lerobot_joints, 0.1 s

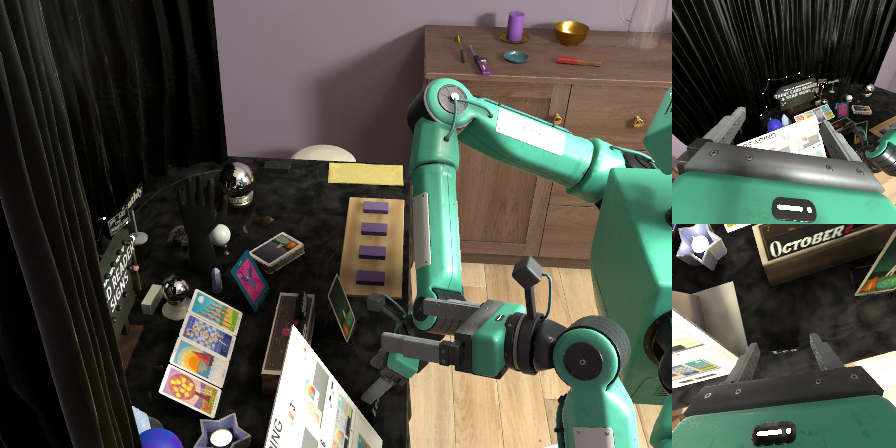R joints 114 0 -120 107 -105 67 118, 540 65 824, 50 -7 -86, -13 -99 0, 75. L joints 51 62 7 132 -104 80 10, 492 339 1214, 90 -38 -22, -43 -86 -28, 110. Torso joints 495. Base. Camera 531 1035 1857, 6 -81 -58, -100 -8 0
{"right_j1.pos": 114.1, "right_j2.pos": 0.1, "right_j3.pos": -120.5, "right_j4.pos": 107.0, "right_j5.pos": -104.7, "right_j6.pos": 66.7, "right_j7.pos": 118.4, "right_grip.pos": 68, "left_j1.pos": 50.8, "left_j2.pos": 61.8, "left_j3.pos": 6.6, "left_j4.pos": 131.9, "left_j5.pos": -104.2, "left_j6.pos": 79.8, "left_j7.pos": 9.7, "left_grip.pos": 100, "t1.pos": 494.6, "forward.pos": 0.0, "left.pos": 0.0, "turn_left.pos": 0.0}

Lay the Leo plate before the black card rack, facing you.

{"right_j1.pos": 113.4, "right_j2.pos": -1.1, "right_j3.pos": -120.2, "right_j4.pos": 107.6, "right_j5.pos": -105.2, "right_j6.pos": 67.3, "right_j7.pos": 120.4, "right_grip.pos": 68, "left_j1.pos": 50.9, "left_j2.pos": 61.8, "left_j3.pos": 6.6, "left_j4.pos": 131.9, "left_j5.pos": -104.3, "left_j6.pos": 79.8, "left_j7.pos": 9.7, "left_grip.pos": 100, "t1.pos": 494.7, "forward.pos": 0.0, "left.pos": 0.0, "turn_left.pos": 0.0}
